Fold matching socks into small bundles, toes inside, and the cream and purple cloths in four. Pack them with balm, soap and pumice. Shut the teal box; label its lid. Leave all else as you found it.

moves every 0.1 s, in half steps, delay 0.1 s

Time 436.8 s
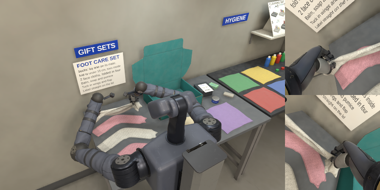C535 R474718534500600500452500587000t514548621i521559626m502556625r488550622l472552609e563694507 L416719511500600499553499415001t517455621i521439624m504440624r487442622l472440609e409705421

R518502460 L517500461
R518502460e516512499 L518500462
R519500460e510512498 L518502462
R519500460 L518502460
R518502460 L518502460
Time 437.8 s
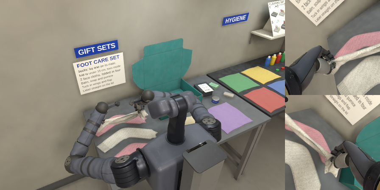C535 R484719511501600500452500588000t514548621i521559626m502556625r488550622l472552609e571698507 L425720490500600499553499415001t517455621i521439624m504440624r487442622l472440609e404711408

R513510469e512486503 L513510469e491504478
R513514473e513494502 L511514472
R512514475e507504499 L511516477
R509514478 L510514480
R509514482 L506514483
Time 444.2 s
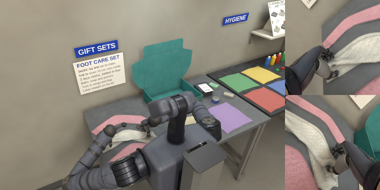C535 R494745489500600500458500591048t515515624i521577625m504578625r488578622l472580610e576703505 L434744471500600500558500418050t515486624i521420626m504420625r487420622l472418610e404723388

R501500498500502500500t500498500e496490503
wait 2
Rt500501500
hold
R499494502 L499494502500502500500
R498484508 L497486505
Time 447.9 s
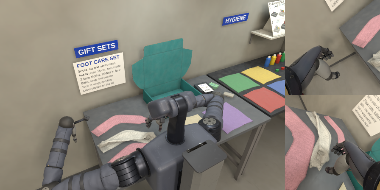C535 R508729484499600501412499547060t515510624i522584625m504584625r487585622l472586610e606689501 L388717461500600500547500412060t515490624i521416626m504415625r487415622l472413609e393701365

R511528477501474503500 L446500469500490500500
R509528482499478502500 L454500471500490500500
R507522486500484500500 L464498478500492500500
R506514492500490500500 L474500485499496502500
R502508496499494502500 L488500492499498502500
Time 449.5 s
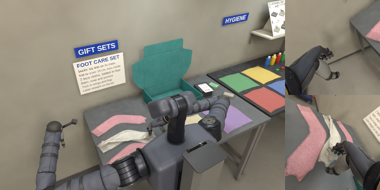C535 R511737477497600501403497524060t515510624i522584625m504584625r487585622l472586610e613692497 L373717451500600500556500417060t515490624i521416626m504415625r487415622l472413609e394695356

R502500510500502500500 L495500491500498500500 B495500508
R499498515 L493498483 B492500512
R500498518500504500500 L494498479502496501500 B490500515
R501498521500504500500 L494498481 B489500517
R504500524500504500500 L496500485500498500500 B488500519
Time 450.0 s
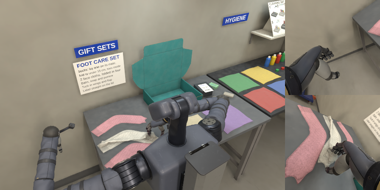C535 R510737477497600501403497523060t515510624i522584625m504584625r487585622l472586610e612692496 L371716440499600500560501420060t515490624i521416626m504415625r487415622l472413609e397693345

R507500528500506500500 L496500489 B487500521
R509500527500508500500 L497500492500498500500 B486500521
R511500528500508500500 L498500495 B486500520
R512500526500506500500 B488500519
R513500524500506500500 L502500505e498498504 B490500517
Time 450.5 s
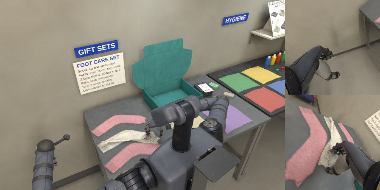C535 R508737476497600500402497521060t515510624i522584625m504584625r487585622l472586610e611691494 L370717419499600500567501426060t515490624i521416626m504415625r487415622l472413609e405690325

R514500522500506500500 L502500510498502499500 B491500513
R514500518500506500500 L502500514 B493500509
R514500511500506500500 L505500518500502500500 B496500506
R513502506 L505500518500504500500
R511502505501504498500 L505500518
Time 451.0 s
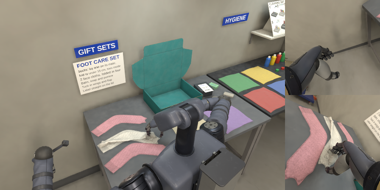C535 R509737477497600500402497522060t515510624i522584625m504584625r487585622l472586610e613689491 L371716410500600500570500428060t515490624i521416626m504415625r487415622l472413609e409692318

R510500503 L504500515500502500500
R506498501 L502500510
hold
hold
hold
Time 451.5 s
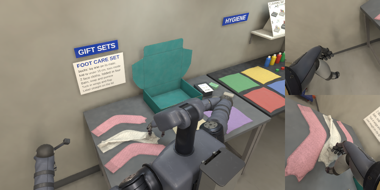C535 R511737477497600501403497524060t515510624i522584625m504584625r487585622l472586610e615689490 L372717413500600500568500427060t515490624i521416626m504415625r487415622l472413609e408694322

L500498500
L500494500
R500502500e500492500 L500488500e500488500
Re501486498 L500482500e501478498
Re501484498 L500478500e501474498
Re501484498 L502474501e500474500
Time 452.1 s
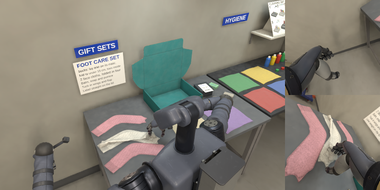C535 R511737477498600501403497524060t515510624i522584625m504584625r487585622l472586610e615687490 L372713413500600500568500427060t515490624i521416626m504415625r487415622l472413609e408692322

Re501482498 L500468500e500470500
Re499478497 L500464500e500464500
Re499476497 L501464498e501462498
Re498476499 L501462498e500460500
Re498476499 L500460500e499460502
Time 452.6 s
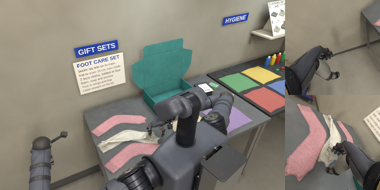C535 R511737477498600501403497524060t515510624i522584625m504584625r487585622l472586610e614681490 L372704413500600500568500427060t515490624i521416626m504415625r487415622l472413609e408683322

Re496476498 L500458500e499460502
Re497476496 L500458500e500458500
Re497476496 L500458500e500458500
Re496474498 L500460500e500458500
R501500498e496476498 L500464500e500462500
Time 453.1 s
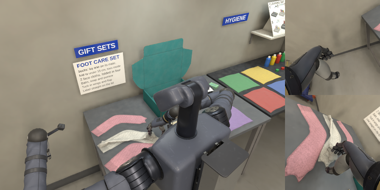C535 R511737478498600501403497524060t515510624i522584625m504584625r487585622l472586610e613675489 L372693413500600500568500427060t515490624i521416626m504415625r487415622l472413609e408671322

Re496480498 L500468500e500466500
Re496484498 L500472500e500470500
Re499486497 L500476500e500476500
R500498500 L500480500e500480500
L502486501e499486502
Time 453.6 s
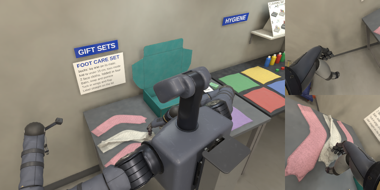C535 R511737477497600501403497524060t515510624i522584625m504584625r487585622l472586610e612669489 L372684413500600500568500427060t515490624i521416626m504415625r487415622l472413609e408662322

R500498500 L500490500e499492502
hold
hold
R498500499t500499500i499501500m500501500l501501500
R495500497t500495500i499505500m500505500r500505500l500505499
R489502495i500505500l500505499
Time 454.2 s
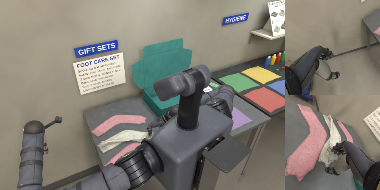C535 R511737477497600501403497524060t515509624i521584625m504584625r487585622l472587610e612668489 L372683413500600500568500427060t515490624i521416626m504415625r487415622l472413609e408660322

R487504494501500503500l500503499
R487506494
R490508493
R494510495
R495510497
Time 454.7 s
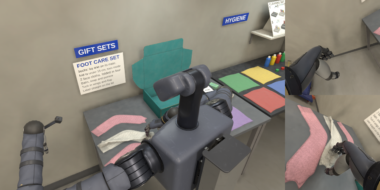C535 R508738476496600501403496524069t515505624i521589625m504589625r487590622l472591608e609671489 L372683413500600500568500427060t515490624i521416626m504415625r487415622l472413609e408660322

R496510498
R500512500
R502514501
R500514500
R500514500
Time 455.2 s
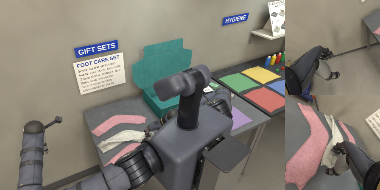C535 R507742475496600501403496524069t515505624i521589625m504589625r487590622l472591608e608673489 L372683413500600500568500427060t515490624i521416626m504415625r487415622l472413609e408660322

R500514500
R500510500
R500508500
hold
hold
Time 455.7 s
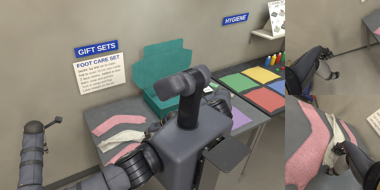C535 R507745475496600501403496524069t515505624i521589625m504589625r487590622l472591608e608675489 L372683413500600500568500427060t515490624i521416626m504415625r487415622l472413609e408660322

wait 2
R500504500
hold
R500504500
hold
R500504500
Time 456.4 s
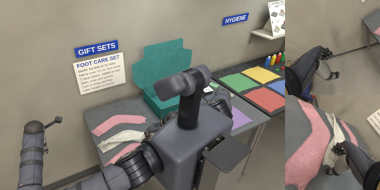C535 R507746475496600501403496524070t515504624i521589625m504589625r487590622l472591608e608675488 L372683413500600500568500427060t515490624i521416626m504415625r487415622l472413609e408660322

hold
R500506500
Rt501500500m500501500
hold
Rt501502500i500498500m500499500r500498500l500498501
Rt501503500m500499501
Rt501504500r500493500l500494501
Rt501511500i500495500m500497500l500494500
R503506499t501518500i500491501m500495500r500495500
Rt501522499i499488500m500493500r500497500l500498500
Rt501516499m500493500r500496500l500497500
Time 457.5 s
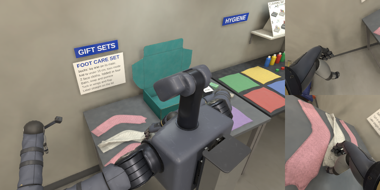C535 R507746475496600501403496523054t515515624i521582626m504585625r487583622l472584609e607675488 L372683413500600500568500427060t515490624i521416626m504415625r487415622l472413609e408660322

Rt499491500i500503499m500499500r500502500l500502500
R502506501500502500500
Rt499485501i501507500m501503501
Rt500489500
Rt500491500i500501500
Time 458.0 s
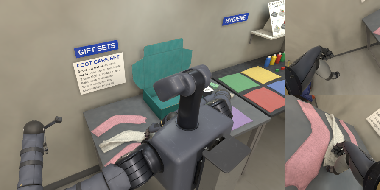C535 R507746475495600502403495524054t515514624i521584625m504583625r487584622l472586609e608676488 L372683413500600500568500427060t515490624i521416626m504415625r487415622l472413609e408660322

Rt500492500i500499500
R502508501t500494500
Rt500503500i500498500m499500500r500494500l500494500
Rt501511500i500495500m500498500
Rt501519499i499492500m500496500
R502506501t502523497i499490499m500494499
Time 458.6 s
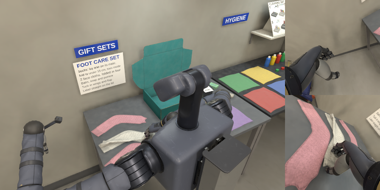C535 R507746475496600502403495524058t515510624i521582625m504583625r487580622l472581609e607676488 L372682413500600500568500427060t515490624i521416626m504415625r487415622l472413609e408660322

Rt501516498m500494500r500497500l500498500
R502506501t499490501i500503501m500500501r500502500l500502500
Ri501506501
R503506499498500499500i501507501m500503501
Rt500492501
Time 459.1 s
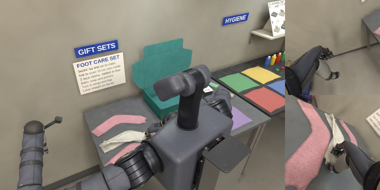C535 R507746475495600502403495524038t516524623i520576625m504577625r487578622l472580609e608676488 L372683413500600500568500427060t515490624i521416626m504415625r487415622l472413609e408660322

R502508501t500493501m500502501
Rt500495501i500499500m500500501r500498500l500498500
Ri500498500m500499501
Rt500501500i500495500m500497500r500496500l500497500
Rt500502500i500499500m500499500r500495500l500496500
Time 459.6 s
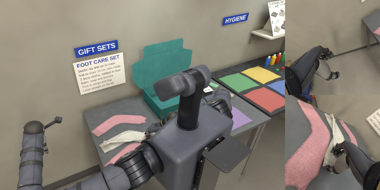C535 R506746475495600501403495524047t515517625i521580626m504578626r487578622l472580609e608675488 L372683413500600500568500427060t515490624i521416626m504415625r487415622l472413609e408660322

Rt501509498i500496499m500497499r500495500l500496500
Rt501517497i499493499m500495499l500496500
Rt501515497m500496499
Rt501515497i500491499m500494500r500497500l501497500
Ri500492499m500495500r500496500l501496500
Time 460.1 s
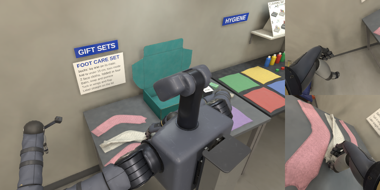C535 R507746475495600501403495524028t516531622i521573625m504574624r488573622l472575609e608676488 L372683413500600500568500427060t515490624i521416626m504415625r487415622l472413609e408660322

R504508502t500503500i500495499r500495500l500496500
Rt499497502i500498500m500497501r500495500l500495500
R503508499t499494502m500499501
R503510499t499494502i500500501l500498500
Rt499493502i500502501m500502501r500502500l500502500
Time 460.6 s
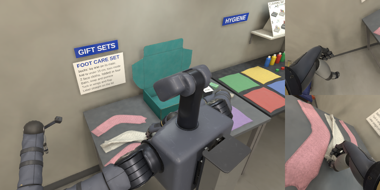C535 R506746475495600501403495524019t516534622i521567624m504568624r488566622l472568609e608676488 L372682413500600500568500427060t515490624i521416626m504415625r487415622l472413609e408660322

Rt499491501i500503501m500503501r500505500l500505500
R504510500t500490501i500504501r500505500l500506500
Rt500490502i500504501m500504502l500504500
R502508501t500491502i500504501
Rt500500501i501500500m500502501r500494500l500494500
Rt500507499i500496499m500499500l500493500
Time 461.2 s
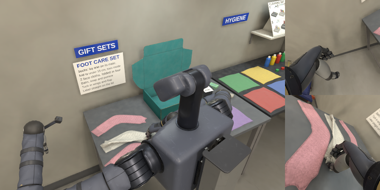C535 R507746475495600501403495524030t515525624i521570625m504570625r487571622l472574609e608675488 L372682413500600500568500427060t515490624i521416626m504415625r487415622l472413609e408660322

Rt501514496i500492498m500497499
Rt502520494i499490498m500495499
R502508501r500499500l500499500
Ri500494499m500497500r500498500l500498500
Rt500504499i500495499m500498500r500498500
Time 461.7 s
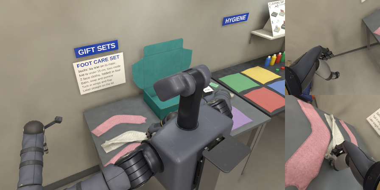C535 R506746475495600501403495524007t517542620i520562624m504565623r488565622l472567609e608676488 L372683413500600500568500427060t515490624i521416626m504415625r487415622l472413609e408660322

R504508500t500504499i500494499m500498500r500498500l500497500
Rt500505499m500498500r500498500
R502510501i500494499r500498500l500498500
Rt501506498m500498500r500498500l500498500
R504508500t501507498i500494499m500497501r500498500
Rl500498500
Ri500493498m500497500r500498500
Rt500508497i500492498r500498500l501498500
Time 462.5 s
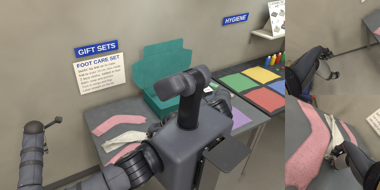C535 R506746475495600501403495524003t516543621i521560624m504561624r488559622l472561609e608676488 L372683413500600500568500427060t515490624i521416626m504415625r487415622l472413609e408660322

Rm500497500
Rt500509497
Ri499492498r500499500l500499500
Ri499491497m500497499l500499500
Rt501510496m500496499r500498500
Rl500499500
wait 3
R501502503
R500500504499500497500
R496496507500498496500t501511496l500499500
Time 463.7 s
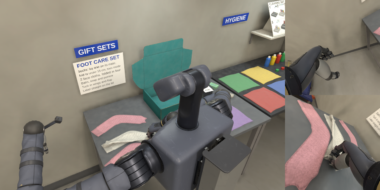C535 R506746476495600501403495524002t516543621i521560625m504560624r488556622l473559609e608675488 L372683413500600500568500427060t515490624i521416626m504415625r487415622l472413609e408660322

R493486510498498495500
R488478510498498495500i500490497
R486474511500496496500r500499500
R484472510500496496500m500496499
R483472512498494495500
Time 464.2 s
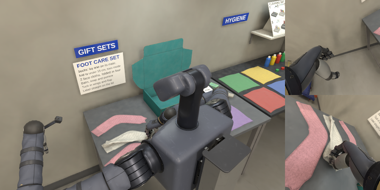C535 R504741478499600500402499522002t516543622i521560625m504560624r488556622l472558609e604673491 L372682413500600500568500427060t515490624i521416626m504415625r487415622l472413609e408660322

R480472510498494495500t501512496l500499500
R479472507500494496500t501512495
R477472506500492496500i499489496m501496498r500499500
R474472507498492495500
R472472507498492495500
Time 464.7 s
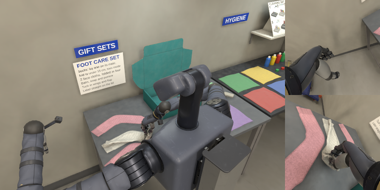C535 R498733480505600499401505515002t517543622i521560625m504559625r488555622l472557609e598669495 L372682413500600500568500427060t515490624i521416626m504415625r487415622l472413609e408660322

R473474505500492496500
R471476504499494497500
R470478503499494497500
R470482503500492496500
R471484506500490496500
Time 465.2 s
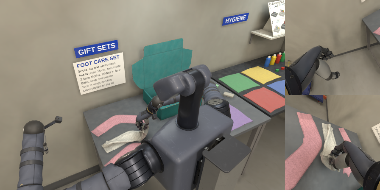C535 R490726482509600499401509508002t517543622i521560625m504559624r488554622l472557609e589666498 L372682413500600500568500427060t515490624i521416626m504415625r487415622l472413609e408660322

R470486503500490496500
R468486502500490496500
R466488501501490494500
R464490500500490496500
R467492499500490496500
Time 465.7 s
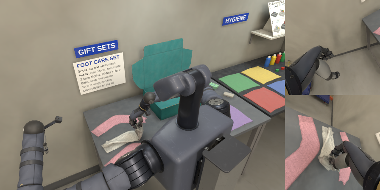C535 R481723482514599500401514498002t517543622i521560625m504559624r488554622l472557609e578664500 L372682413500600500568500427060t515490624i521416626m504415625r487415622l472413609e408660322

R469492500500492496500
R471494499500492496500
R477496498501494498500
R483498498501496498500
R488498501501496498500
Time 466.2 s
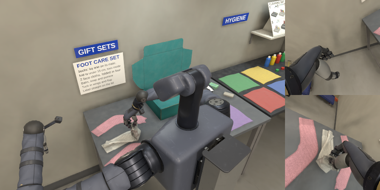C535 R474721482518598501402518491002t517543622i521560625m504559624r488554622l472557609e567663500 L372683413500600500568500427060t515490624i521416626m504415625r487415622l472413609e408660322

hold
hold
R500500500
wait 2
R498500499
R495500497
